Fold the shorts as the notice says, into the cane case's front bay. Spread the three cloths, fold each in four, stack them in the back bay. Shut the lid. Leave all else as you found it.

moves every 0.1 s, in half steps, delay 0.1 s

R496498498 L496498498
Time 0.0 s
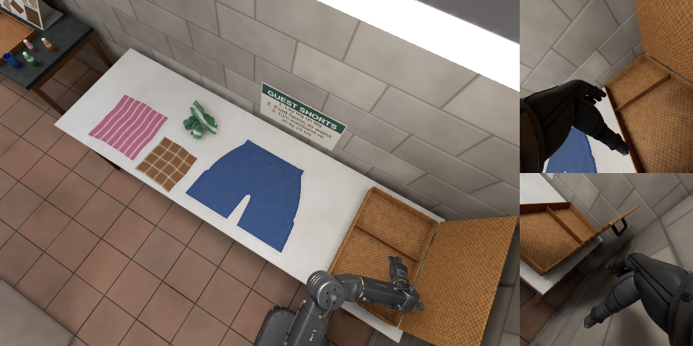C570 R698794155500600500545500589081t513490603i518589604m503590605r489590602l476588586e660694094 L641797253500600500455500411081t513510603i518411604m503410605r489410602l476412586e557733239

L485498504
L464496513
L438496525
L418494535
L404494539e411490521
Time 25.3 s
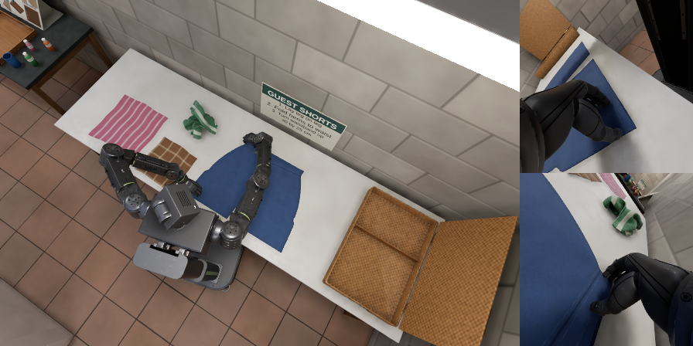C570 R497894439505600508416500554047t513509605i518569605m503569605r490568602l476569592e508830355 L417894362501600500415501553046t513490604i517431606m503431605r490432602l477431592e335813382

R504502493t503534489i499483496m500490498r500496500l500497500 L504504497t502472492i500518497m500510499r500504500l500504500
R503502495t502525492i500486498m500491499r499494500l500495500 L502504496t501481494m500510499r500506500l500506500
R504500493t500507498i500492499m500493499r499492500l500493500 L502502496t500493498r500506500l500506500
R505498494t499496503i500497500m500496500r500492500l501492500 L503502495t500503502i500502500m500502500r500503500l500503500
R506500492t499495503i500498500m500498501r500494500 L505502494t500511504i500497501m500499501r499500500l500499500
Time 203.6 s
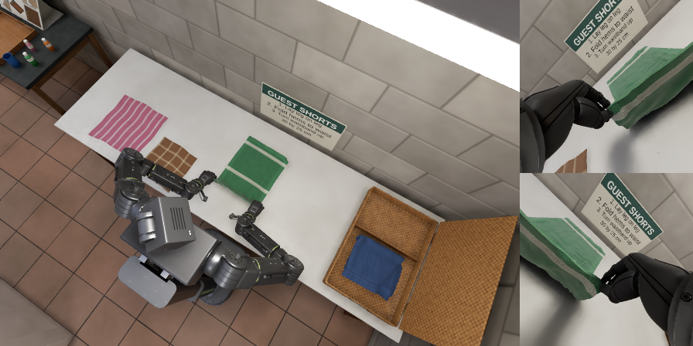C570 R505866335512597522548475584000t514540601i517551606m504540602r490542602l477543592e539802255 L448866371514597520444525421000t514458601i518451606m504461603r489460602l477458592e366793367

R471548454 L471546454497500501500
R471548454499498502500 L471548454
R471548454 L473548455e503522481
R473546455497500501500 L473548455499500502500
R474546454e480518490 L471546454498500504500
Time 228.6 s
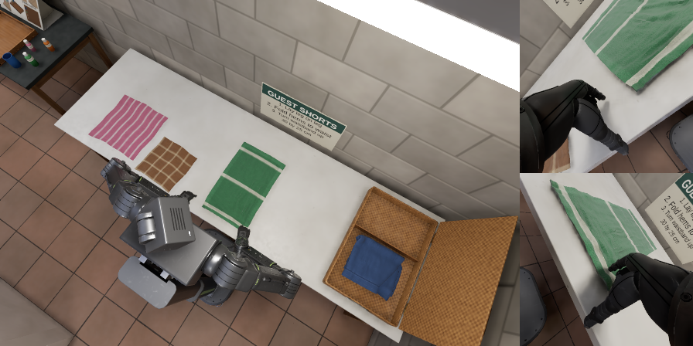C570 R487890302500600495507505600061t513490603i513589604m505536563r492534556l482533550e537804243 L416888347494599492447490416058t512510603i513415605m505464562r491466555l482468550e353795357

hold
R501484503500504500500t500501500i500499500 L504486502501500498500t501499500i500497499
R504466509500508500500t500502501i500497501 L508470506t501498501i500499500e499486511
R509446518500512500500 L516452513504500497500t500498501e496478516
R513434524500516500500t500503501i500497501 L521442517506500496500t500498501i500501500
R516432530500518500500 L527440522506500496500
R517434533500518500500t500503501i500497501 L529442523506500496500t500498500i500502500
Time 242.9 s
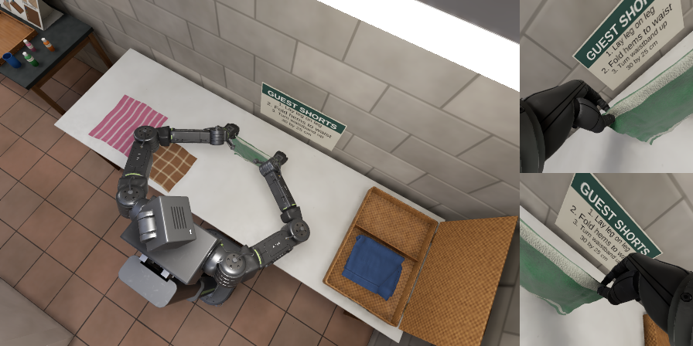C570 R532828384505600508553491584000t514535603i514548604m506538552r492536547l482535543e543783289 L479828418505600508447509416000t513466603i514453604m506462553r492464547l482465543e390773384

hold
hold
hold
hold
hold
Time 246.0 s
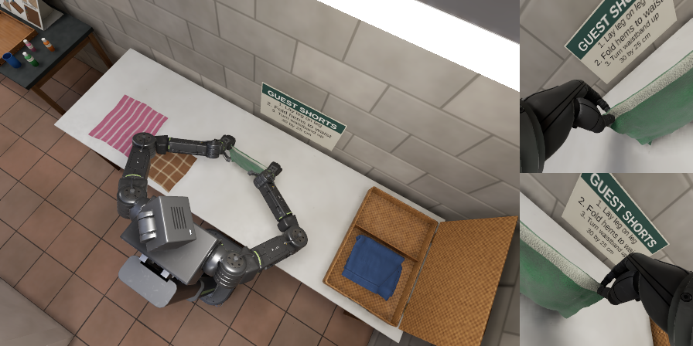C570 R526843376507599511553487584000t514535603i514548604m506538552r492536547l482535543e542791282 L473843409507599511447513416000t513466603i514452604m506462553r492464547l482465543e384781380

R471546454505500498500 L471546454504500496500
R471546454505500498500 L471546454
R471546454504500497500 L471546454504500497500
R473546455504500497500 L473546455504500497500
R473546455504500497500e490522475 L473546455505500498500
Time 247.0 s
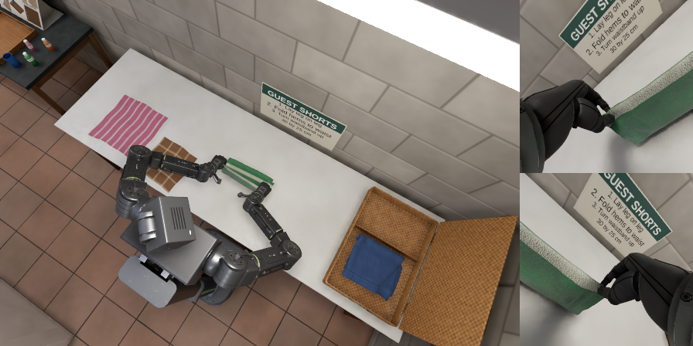C570 R515864357511598517553480583000t514535603i514548604m506538552r492536547l482535543e537803269 L461864391510598517448520417000t513466603i514452604m506462553r492464547l482465543e376793371

R472544457505500498500 L473544455504500497500e493522479
R473546455505500498500 L473544455504500497500e491522478
R471544454 L473546455504500497500e492524476
R471544454504500497500 L473544455504500497500
R471544454504500497500 L471544454504500497500
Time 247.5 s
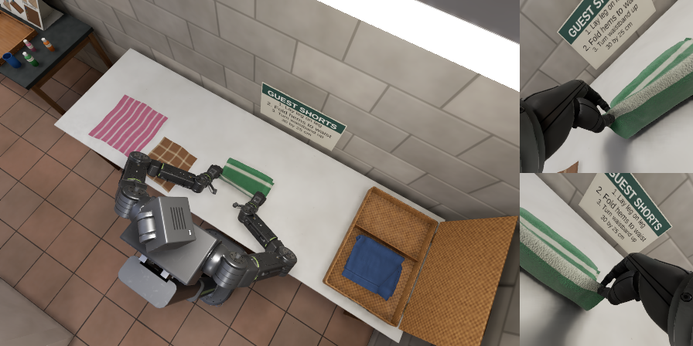C570 R509874348512597520552476582000t514535603i514548604m506538552r492536547l482535543e533808263 L456874382513597520448523418000t513466603i514452604m506462553r492464547l482465543e373799365

R471546454504500497500 L471544454504500497500
R472544453504500497500 L470544454
R470542452504500497500e480516481 L470542452504500497500
R471538450e482514482 L471538450
R470534449503500499500e482512482 L470534449503500499500
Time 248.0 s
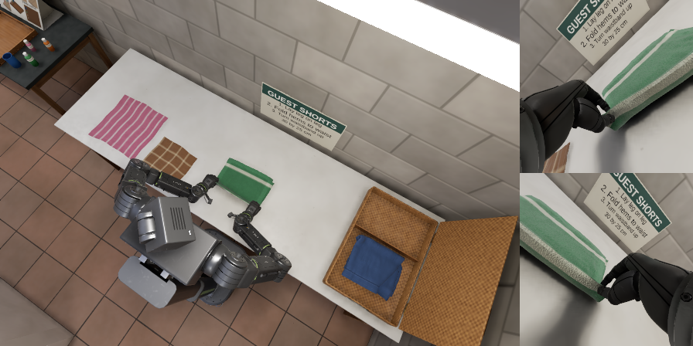C570 R503884339514596522552473581000t514535603i514548604m506538552r492536547l482535543e528812258 L449883372514596522449526418000t513466603i514452604m506462553r492464547l482465543e371804359

R468528448 L469528446503500499500
R466524447 L466524447
R471518454 L471518454
R478512464 L479512465e496506489
R488506479 L488506479
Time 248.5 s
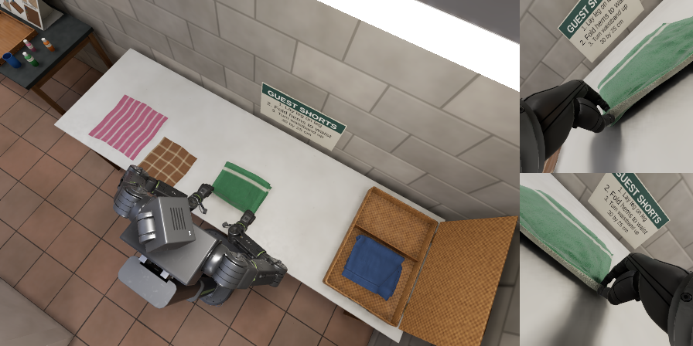C570 R496890328515596524552472581000t514535603i514548604m506538552r492536547l482535543e524815253 L443890362515596524449528419000t513466603i514452604m506462553r492464547l482465543e368807353

hold
hold
hold
hold
hold
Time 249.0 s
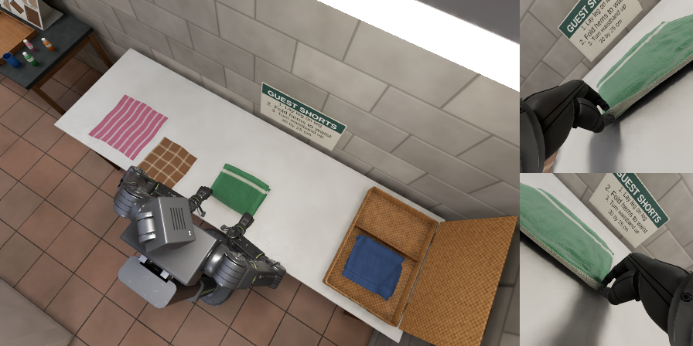C570 R494891325515596524552472581000t514535603i514548604m506538552r492536547l482535543e523815252 L441891359515596524449528419000t513466603i514452604m506462553r492464547l482465543e368808353

Rt503527485i505472484r500501500
Rt501518491i503481490m500500502r500500501l500500501 Lt502483492i503519491m500500502r500500501l500500501
Rt499497499i500500498m500499506r500499503l500499502 Lt501502500i500500499m500501503r500501503l500501503
Rt499483502i499514501r500499505l501498506 Lt500517502i499486501m500501508r500502507l500501504
Rt498480501i498516501m500499507r500499504l500499504 Lt500519502i498484501m500501504r500501504
Rt499482501i499515501 Lt500517501i499485501m500500502
Rt499493500i499505500m500500504r500500502l500500501 Lt499507500i499494500m500500503r500500503l501501503
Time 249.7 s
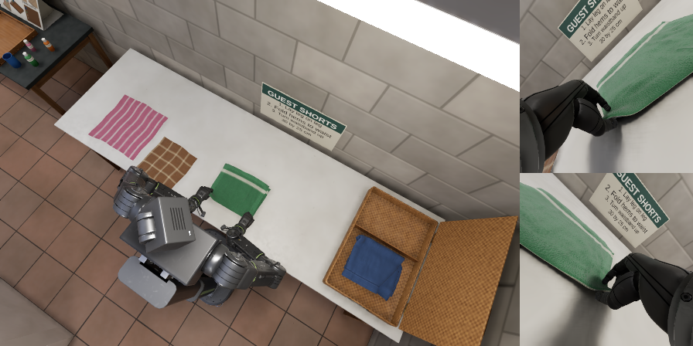C570 R495891325515596523552472581013t513522604i513558605m506537559r492535552l482533547e523815252 L441891359515596524449528419013t513478605i513441605m506463559r492466552l481466547e368808353

Rt500499500l501500501 Li500499500
R498496499t500499500i500501500r500500502l501500501 L498498499r500500502l500500501
R498486499l500500501 L498486499t500501500i500499500r500500501l500500501
R499472497t500497500i500502500l500500501 L498472499t500502500i500498500
R502456501501498498500t500492500i500507500r500499501 L500456500t500508500i500493500
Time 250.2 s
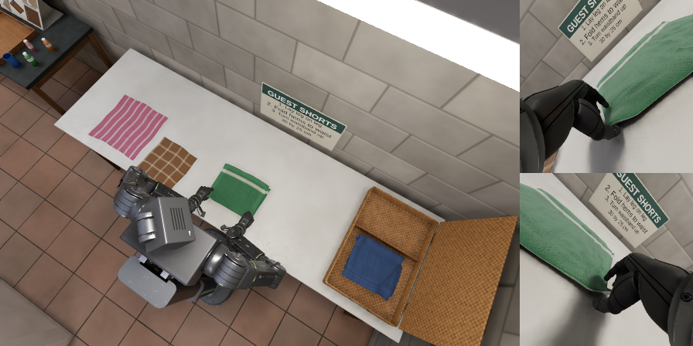C570 R494890325514596523552472581024t512514604i513565605m506537563r492535554l482533549e523815252 L441890359515596524449528419024t512486604i513436605m506463562r492466555l482467549e368808353

R504448504504496497500t500497500i500503500 L502446501503496499500t500502500i500498500
R511444514504494497500t500493500i500507500e530480502 L506444505504494497500t500506500i500494500
R513446522504494497500t500498500i500502500 L509446509505492498500t500502500i500498500
R516456526504494497500t500493500i500506500 L509456513504494497500t500507500i500493500e489494499
R513468522504494497500 L508468511504496497500e489500495
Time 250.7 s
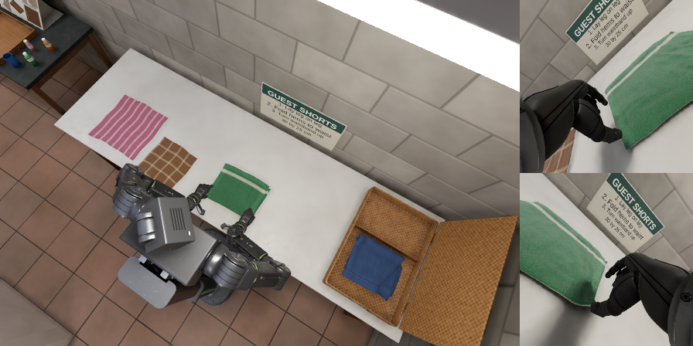C570 R496880328515596525549470582035t512507604i512572605m506537563r492534555l482533550e528811251 L442880360515596525451530418033t512492605i513429605m506463562r492466556l482467550e365804355

R509482513503496499500i500504500 L504482506e492502494
Lt501502500
hold
R500498500
hold
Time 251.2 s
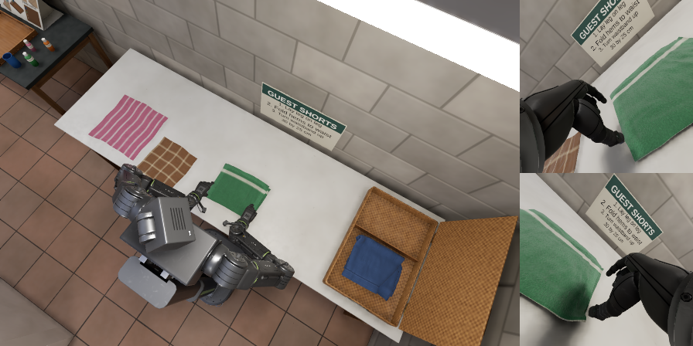C570 R498876331515595527546469583042t512502604i512576605m506537563r492534555l482533550e531810252 L443875362516595527453531417041t513498605i512424605m506463562r492466556l482467550e363804354

hold
hold
R520494505502494501500i500501500 L521494493501494498500t500501500i500499500e513516487
R544488515504486502500t500498500i500502500 L544486488501490498500t500502500i500497500e526534470
R572480525505476503500 L574480481502486496500e544554448
R589476531504468504500i500502500 L593474479503482495500t500502500i500497500e555566429
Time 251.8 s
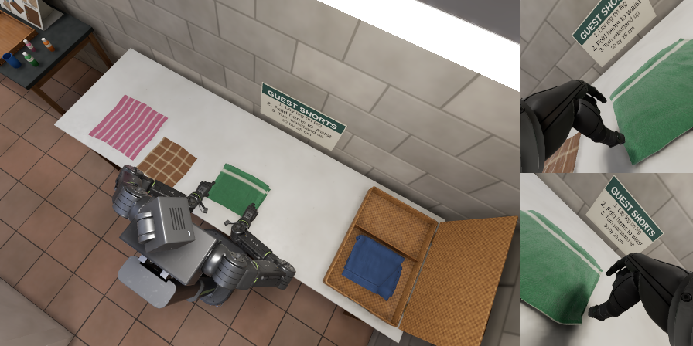C570 R501875332514595528544468584043t512501604i512577605m506537563r492534555l482533550e533808251 L446875361516595528456532416043t513499605i512423605m506463562r492466556l482467550e365807352

R598470536504464504500t500498500i500502500 L606472477504480493500t500502500e571572412
R602470537504464504500i500502500 L606470477504478493500t500503500i500498500e581570400
R602468537507464504500t500498500i500502500 L606470477504480493500e590562391
R602468537507464504500i500502500 L603470478504480493500t500502500i500498500e599550386
R599468538507464504500t500498500i500502500 L603470478504480493500e609536384
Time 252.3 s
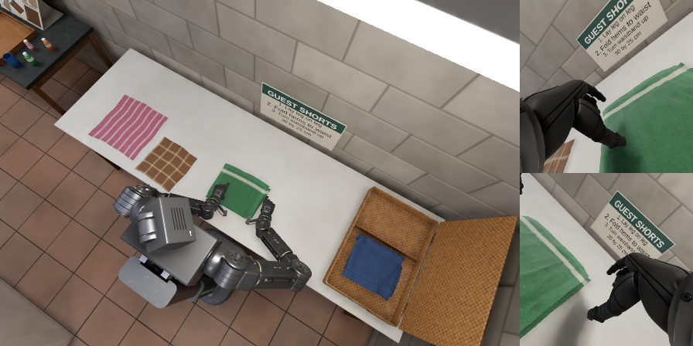C570 R521869340504594534523466591048t512498604i512580605m506537563r492534555l482533550e546794250 L468869357515594531469535411049t513502605i512419605m506463562r492466556l482467550e380821334

R596470537506464505500 L601470477504480493500t500501500e613522389
R581476531504470504500 L586474480503482495500t500501500i500499500e602508408
R559482520503478504500t501499500 L563480485503486495500e579500441
R532490512 L536488491
R511494505500494500500
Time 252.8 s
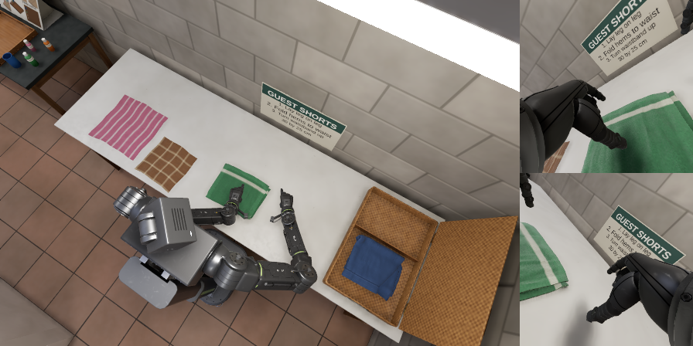C570 R541863348492592538501462593051t512496604i512583605m506537563r492534555l482533550e548790248 L488863353514593535483537409052t513504605i512417605m506463562r492466556l482467550e402826312

hold
hold
hold
hold
hold
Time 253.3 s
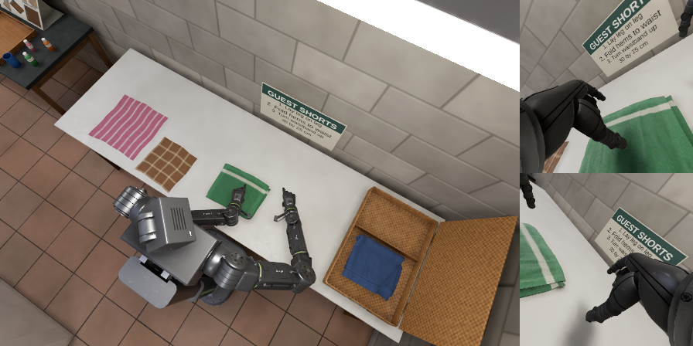C570 R542863348491592537499462593051t513496604i512583605m506537563r492534555l482533550e548791248 L490863352515592536485538409052t513504605i512417605m506463562r492466556l482467550e404825311

R496498498
L496498500
hold
hold
hold
hold
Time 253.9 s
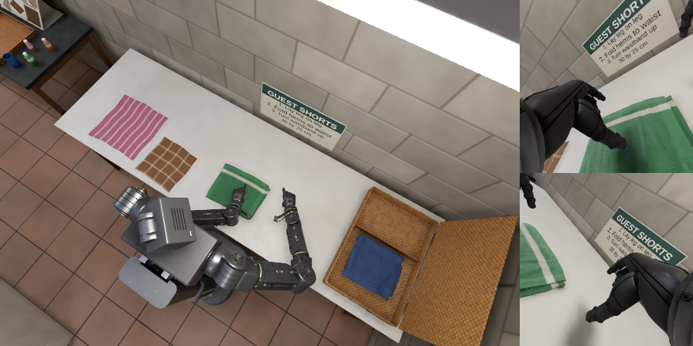C570 R542863348491592537499462593051t513496604i512583605m506537563r492534555l482533550e548791248 L490863352515592536485538409052t513504605i512417605m506463562r492466556l482467550e404825311

B499497505
B498492513
B497486522
R499498497 B496480531
B496475541
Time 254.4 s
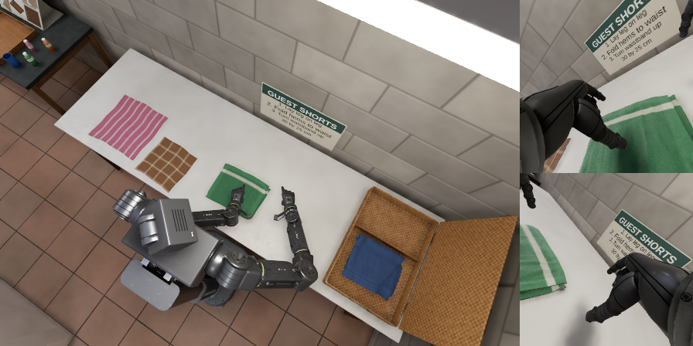C570 R541863350489592537495463593051t513496604i512583605m506537563r492534555l482533550e550791250 L489863352513592536489538408052t513504605i512417605m506463562r492466556l482467550e404825308

B495470549
B494465556
B493460563
B493456569
B493454574
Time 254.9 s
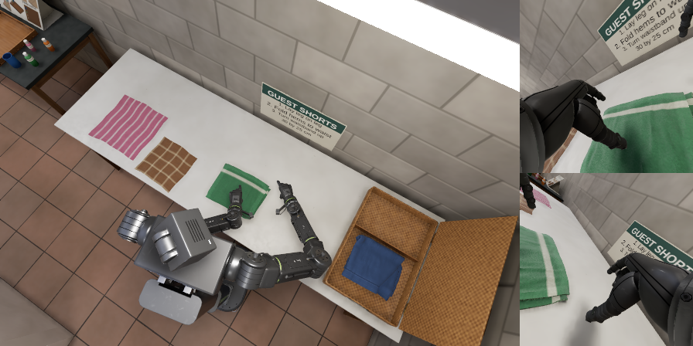C570 R537863360482592534476462590051t513496604i512583605m506537563r492534555l482533550e565791262 L485863351506592538508538408052t513504605i512417605m506463562r492466556l482467550e410825292

B493451578
B493449582
B492448584
B492448584
B492447584
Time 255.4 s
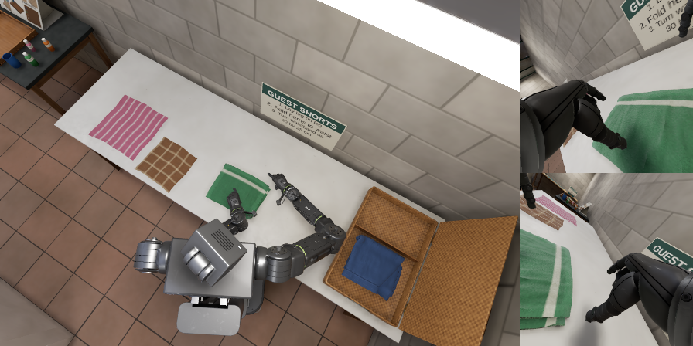C570 R527863371473592527451462579051t513496604i512583605m506537563r492534555l482533550e581791285 L480863347494592538534538414052t513504605i512417605m506463562r492466556l482467550e425825270

B493448583
B493450581
B493452577
B493454572
B493458567
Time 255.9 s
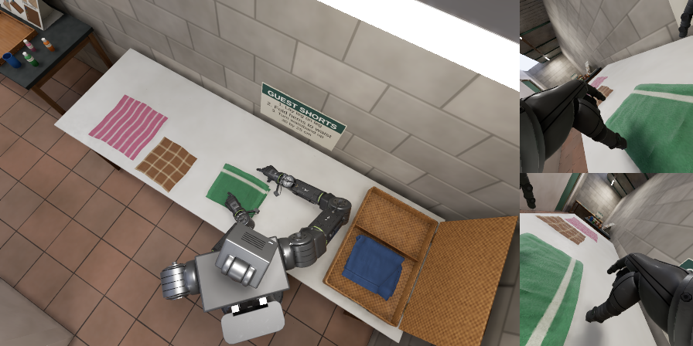C570 R514863379466592518431462561051t513496604i512583605m506537563r492534555l482533550e591791313 L476863343483592535558538428052t513504605i512417605m506463562r492466556l482467550e446825252

B494462561
B494467554
B495471546
B496477538
B497482529
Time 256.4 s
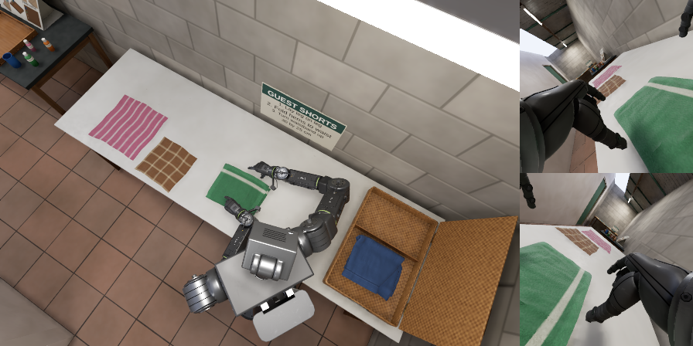C570 R504863382463592511420462546051t513496604i512583605m506537563r492534555l482533550e593791335 L474863339477592531571538441052t513504605i512417605m506463562r492466556l482467550e465825244

B497488519
B498494510
hold
hold
hold
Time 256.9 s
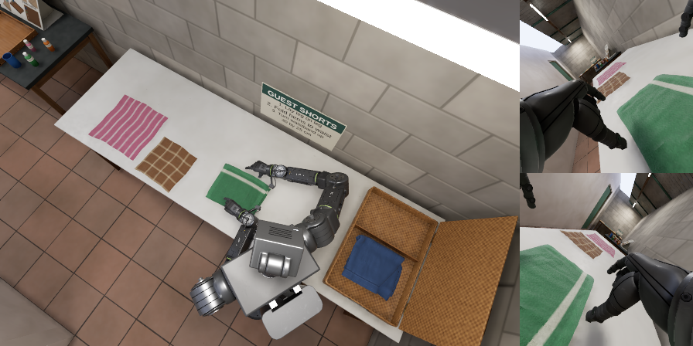C570 R502863382463592509417462542051t513496604i512583605m506537563r492534555l482533550e593791341 L474863338475592530574538444052t513504605i512417605m506463562r492466556l482467550e470825242

hold
hold
hold
hold
hold
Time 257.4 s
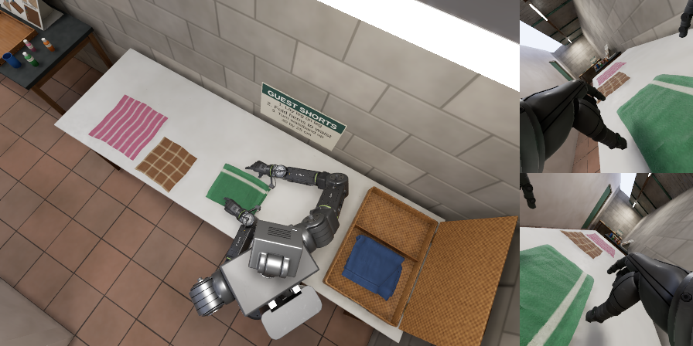C570 R502863382463592509417462542051t513496604i512583605m506537563r492534555l482533550e593791340 L474863338475592530574538444052t513504605i512417605m506463562r492466556l482467550e470825242

R497500496 L496500498
R491510500498500495500 L494510504497500496500
R484520501496500491500 L491520509495500493500
R475534505494502486500 L486534515490498488500e489496526
R470544505493502483500 L479544519487498485500e483496534
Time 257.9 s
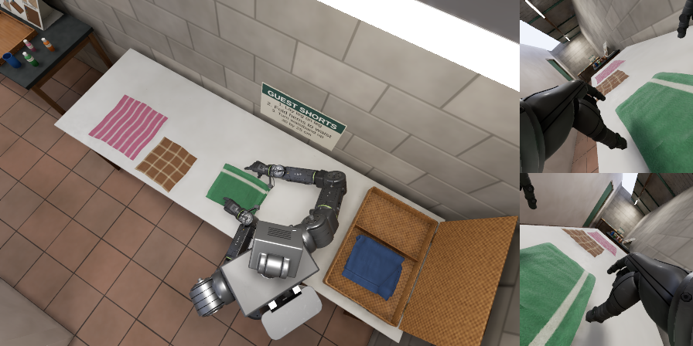C570 R500865382465594508416466543051t513496604i512583605m506537563r492534555l482533550e590790343 L473865339477593528575535444052t513504605i512417605m506463562r492466556l482467550e470825243

R471550508493502479500 L477552520487498482500e476494539
R473552509493500479500 L478554518487498482500e473492540
R478552509493500479500 L482554513487498482500e476492539
R481554506491502478500 L486554511485498481500e479492538
R484554505491502478500 L487554507486498479500e483492534
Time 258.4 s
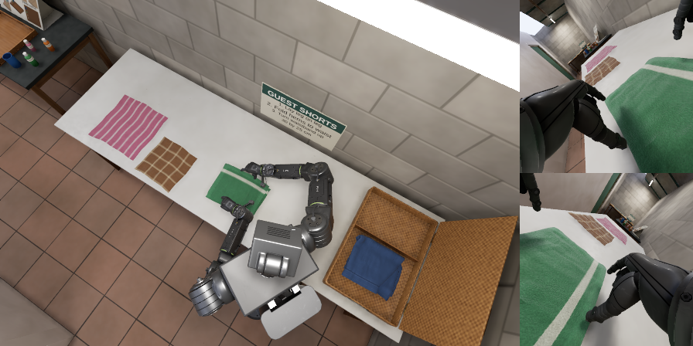C570 R495877384479598502413481545051t513496604i512583605m506537563r492534555l482533550e575788351 L469877343489598517579519442052t513504605i512417605m506463562r492466556l482467550e466824251

R486554506491502478500 L487556507486498479500e482488536
R490556506491500478500 L489556504486500479500e479486538
R492556503492500480500 L492556503487500482500e479486538
R494546499494500486500 L496546500e482488531
R497534496 L496534498496500494500e490492524
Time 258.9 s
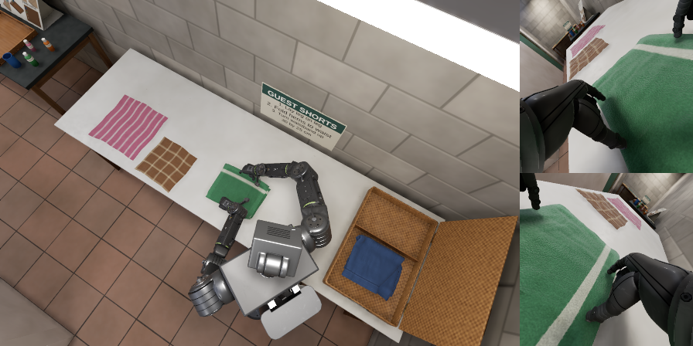C570 R493890386495600494411498546051t513496604i512583605m506537563r492534555l482533550e558790352 L467890344503600507581502442052t513504605i512417605m506463562r492466556l482467550e461822258

R500518496 L499518497e493494514
R502508496
hold
hold
Li500501500
